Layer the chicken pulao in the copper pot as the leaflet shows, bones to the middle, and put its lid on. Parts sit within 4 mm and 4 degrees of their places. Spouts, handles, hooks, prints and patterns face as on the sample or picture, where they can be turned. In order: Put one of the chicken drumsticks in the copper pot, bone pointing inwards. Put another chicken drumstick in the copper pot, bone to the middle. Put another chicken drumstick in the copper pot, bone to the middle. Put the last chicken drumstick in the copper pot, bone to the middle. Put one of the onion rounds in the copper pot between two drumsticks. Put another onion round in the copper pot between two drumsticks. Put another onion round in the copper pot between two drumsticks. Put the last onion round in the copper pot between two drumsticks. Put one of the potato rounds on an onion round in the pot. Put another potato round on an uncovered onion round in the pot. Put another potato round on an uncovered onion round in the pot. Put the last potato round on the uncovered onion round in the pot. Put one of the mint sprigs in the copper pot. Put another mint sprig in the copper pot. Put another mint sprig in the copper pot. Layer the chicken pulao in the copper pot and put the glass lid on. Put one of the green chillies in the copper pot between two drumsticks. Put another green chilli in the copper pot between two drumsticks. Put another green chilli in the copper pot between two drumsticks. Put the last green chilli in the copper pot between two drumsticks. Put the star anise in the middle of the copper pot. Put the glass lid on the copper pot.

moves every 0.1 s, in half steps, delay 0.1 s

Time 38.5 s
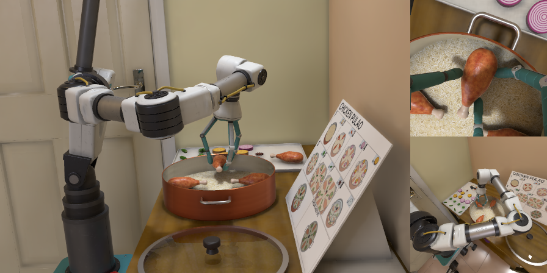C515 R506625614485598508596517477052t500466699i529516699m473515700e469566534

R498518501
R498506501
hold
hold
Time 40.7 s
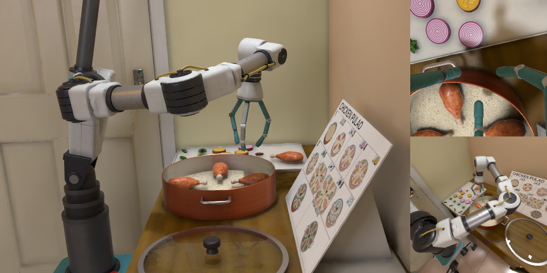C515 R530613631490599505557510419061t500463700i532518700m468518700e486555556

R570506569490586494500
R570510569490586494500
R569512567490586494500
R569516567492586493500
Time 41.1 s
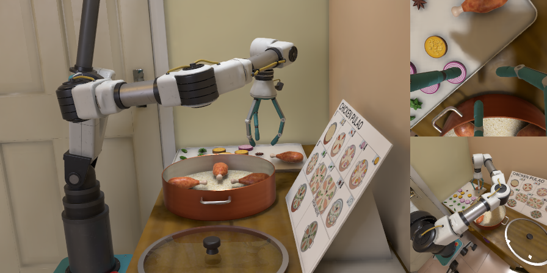C515 R543615643494600503509504401061t500463700i532518700m468518700e493553571

R567518568492586493500
R567522568493584492500
R566528566494574494500
R563532563496560493500
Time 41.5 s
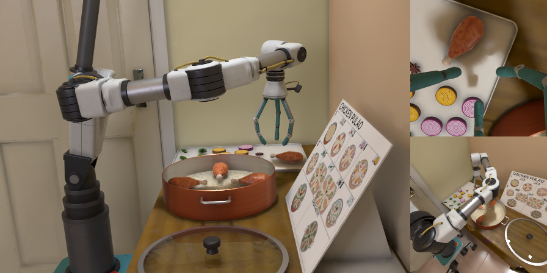C515 R555619654498600501461500408061t500463700i532518700m468518700e497553587

R551534550497540495500
R537532537500524496500
R522524522
R509518511
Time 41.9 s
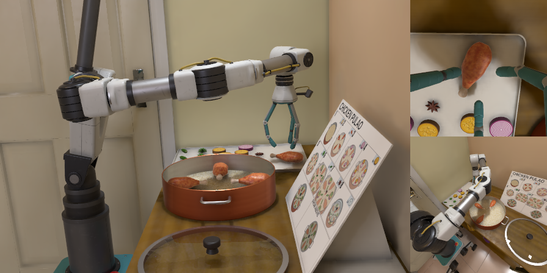C515 R563625661499600500444500417061t500463700i532518700m468518700e499556598

hold
R499502503499500498500
R498498501
hold
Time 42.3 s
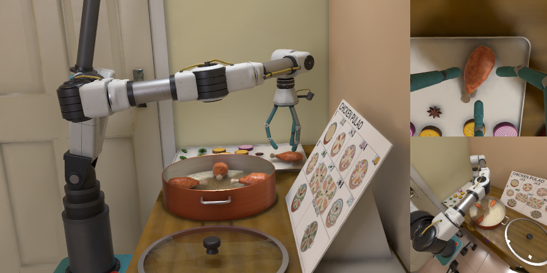C515 R564626661500600500444500417061t500463700i532518700m468518700e499557599

hold
hold
R498506501t500498500i501501500m498501500
R498514501
R497526499500502500500i501501500
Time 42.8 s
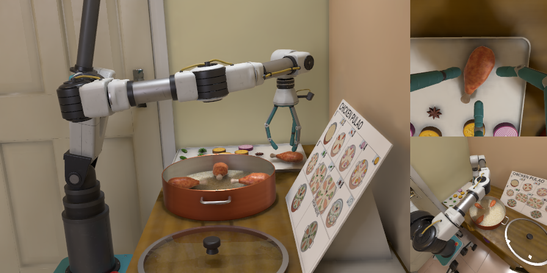C515 R564627661500600500444500417064t500462700i533519700m467519700e499557599

R497532499
R496536500
R497536502500502500500
R497528502
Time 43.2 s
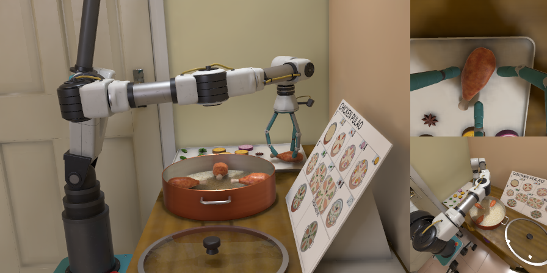C515 R564633661500600500443500418064t500461700i533519700m467519700e500561598

R498518501
R498508501
hold
hold
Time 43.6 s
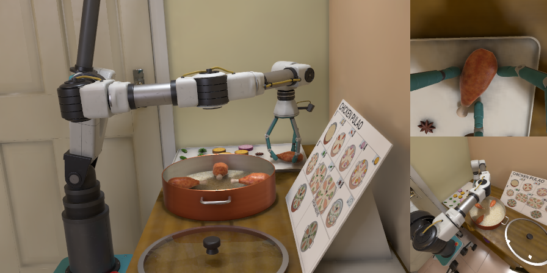C515 R564636661500600500442500418064t500461700i533519700m467519700e500562598

hold
Rt500503500i497498500m503498500
Rt500505500i496497500m505497500
Rt500505500i496497500
Rt500505500i495497500m505497500
Rt500500499i499500500m505497500
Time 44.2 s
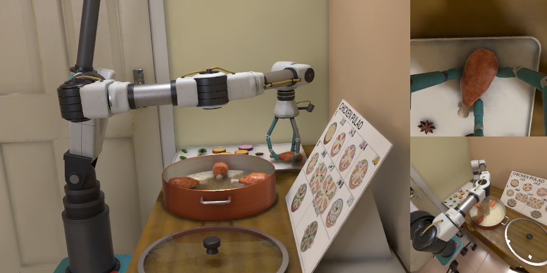C515 R564636661500600500442500418055t500466700i530517700m471517700e500562598

Rt500502499i498499499m502499499
Rt500507499i493496498m506497498
Rt500510499i490494498m508495498
R497496502t500508499i492494498
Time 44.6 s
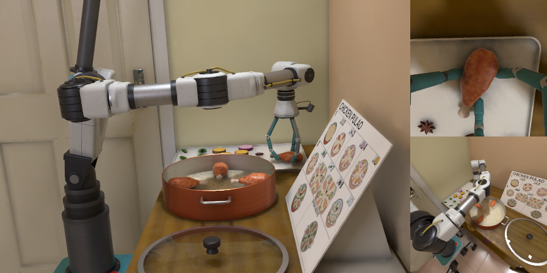C515 R564636661500600500442500418052t500467699i528517699m473517699e500562598

R497486502m507493498
R496472500
R494452497
R488436486500502500500
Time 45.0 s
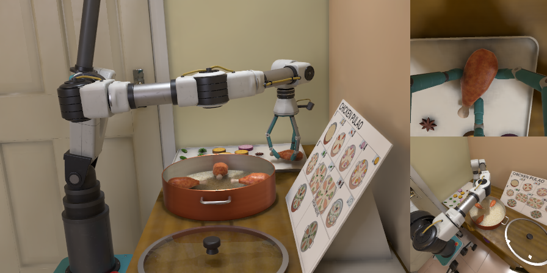C515 R563632661500600500442500418051t500467699i527517699m474516699e499560598

R475428468500508500500
R460426444500514500500
R446434423500524500500i494493498
R435440408500532500500e472468388
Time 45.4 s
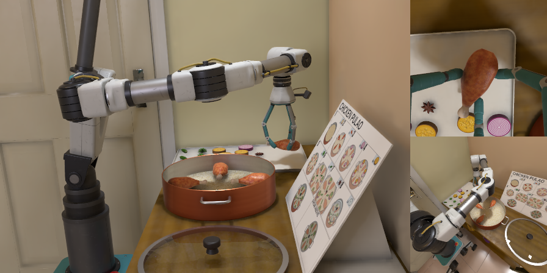C515 R558621653501600500436501423051t500467699i527517699m474516699e497554586

R428452400499538503500e463472383
R426460397499542503500
R426466395499546503500
R423470394498546501500
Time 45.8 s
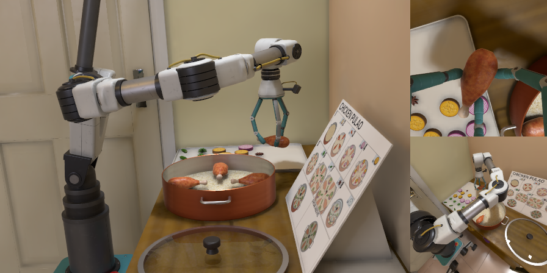C515 R546613635501600500420501441051t500467700i527516699m474515699e490549565

R423474394498546501500
R423478394498546501500i495494499m505494499
R425482393501546502500
R424486391501546502500
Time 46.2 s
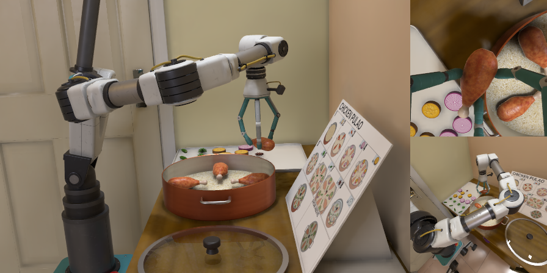C515 R533610616501600500406501465051t500467700i528516699m474515699e478549546

R424488391499546503500
R422490392499546503500
R425494393498546501500e404508418
R425496393498546501500e396512420
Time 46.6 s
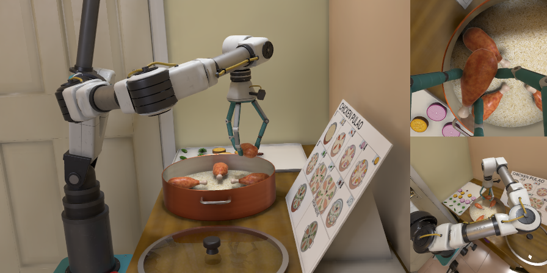C515 R520609596501600500400501492051t500467700i528516699m474515699e462550530

R422500392498544501500e394516429
R423502394499540503500e390524433
R429508402499530503500e395526444
R439512415500522500500e405522457
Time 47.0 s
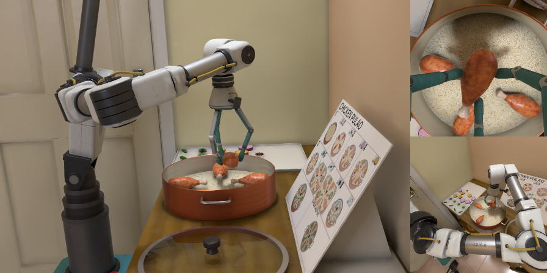C515 R507609578500600500401500517051t500467700i528516699m474515699e443553518

R451516433498512501500e422520468
R464516451498506501500e438520475
R477516471
R488512486
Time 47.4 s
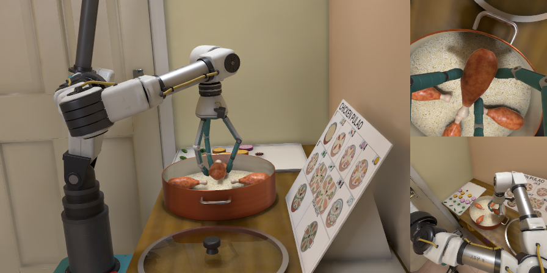C515 R500613567500600500403500522051t500467700i528516699m474515699e432556513

Rm504493498
R498500501
hold
hold
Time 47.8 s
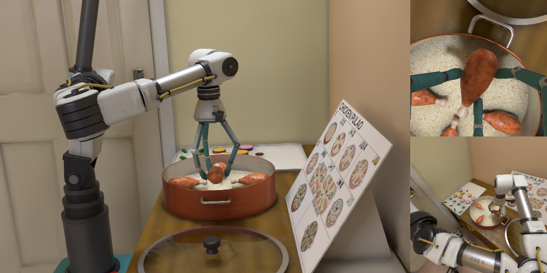C515 R499614567500600500402500522051t500466700i527516699m473515699e431557513

R499508503
R497520504500502500500t500508498i496493499
R497534504
R497542504500504500500
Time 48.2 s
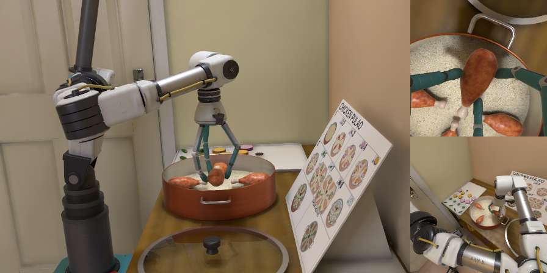C515 R500617567500600500403500523051t500466699i528515699m473514699e431558513

R497548504
R499548503
R499542503
R499534503
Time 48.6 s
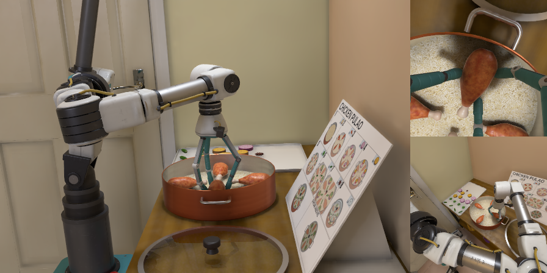C515 R500626567499600500403500524051t500466699i528515699m473514699e430560512

R497522502
R497512504
hold
hold
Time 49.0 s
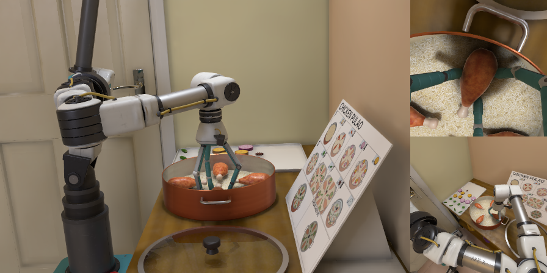C515 R500629567500600500403500524051t500466699i528515699m473514699e430561512

R498498501
R498498501
hold
Rt500506499i497495499m503496499
Rt500502500i499498500m501499500
R498496501t500499500i501500500m499500500
Rt500499500i501501500m499500500
R499494503t500498500i502501500m498501500
Rt500498500i502501500m498501500
R499492503m498501500
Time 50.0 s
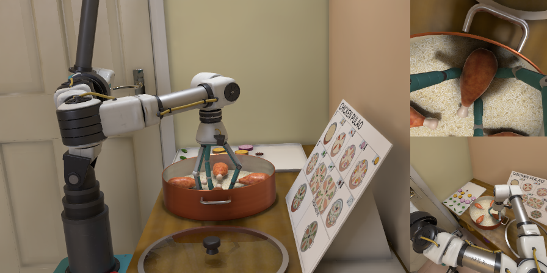C515 R500629567500600500403500524056t500463699i529517700m472516699e430561512

R498484501i502501500m497501500
R497472504t500501500i502501500m497502500
R497456515
R500444532
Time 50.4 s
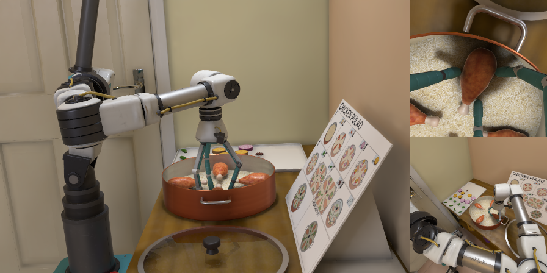C515 R500626567500600500403500524060t500463699i532518699m468517699e431560512

R499444569500498500500e542478513
R500452603500496500500e566472525
R501462625500492500500e584468536
R500470635502490499500
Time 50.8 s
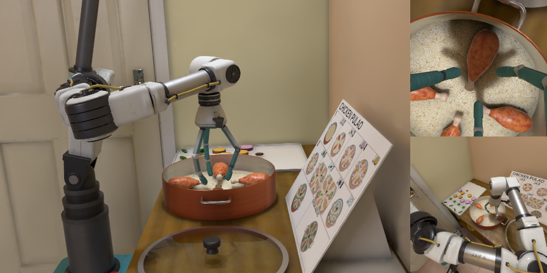C515 R500617579500600500403500523061t500463699i532518699m468518699e441555517

R499476638502490499500
R499478638502490499500
R501482637502488499500
R501486637502488499500e594478574
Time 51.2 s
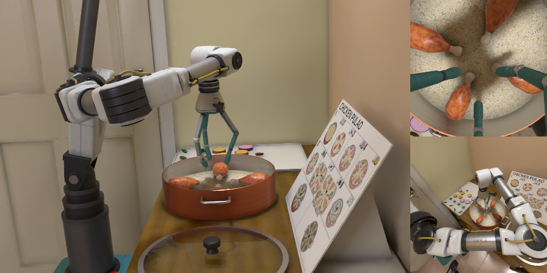C515 R500613603501600500401500517061t500463699i532518699m468518699e459551528

R499490638503488498500e589476581
R499494638503488498500e584480586
R499496638503488498500e582486594
R499500638502488499500e579488600
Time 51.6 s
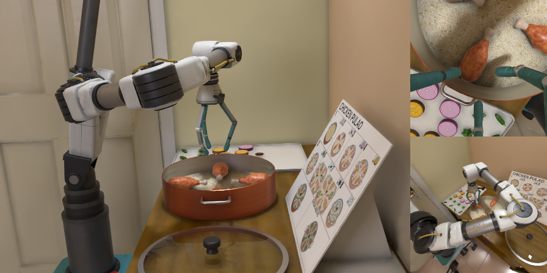C515 R501612626501600501400501509061t500463699i532518699m468518699e476546544

R501508637502488499500e574490608
R501516637502488499500
R500528632503490498500
R500540628503490498500
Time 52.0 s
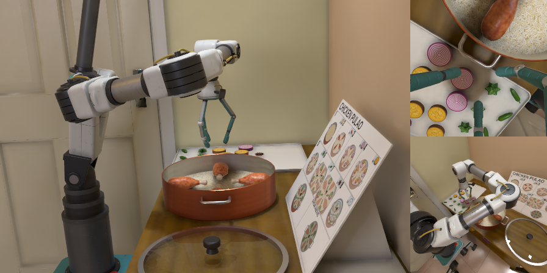C515 R501614650501600502400501502061t500463699i532518699m468518699e488545564

R499554608503492496500
R499562588501494497500
R498562558
R498554533502498499500
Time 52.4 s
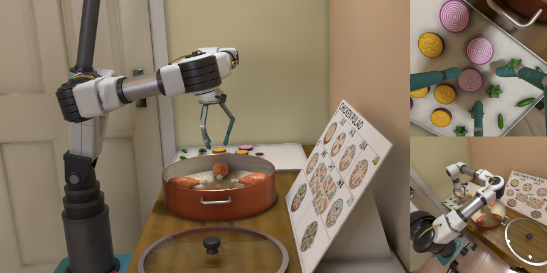C515 R501624668502600502400502498061t500463699i532518699m468518699e495549579

R499538514
R498524505
hold
hold
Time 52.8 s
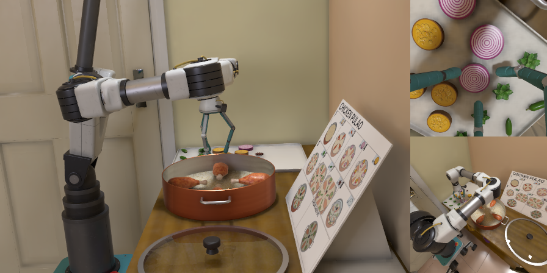C515 R501630671502600503400502497061t500463699i532518699m468518699e496552580

R498500501
hold
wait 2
R497506502t500497500i503502500m498502500
R497516504t500493500i506504500m494504500
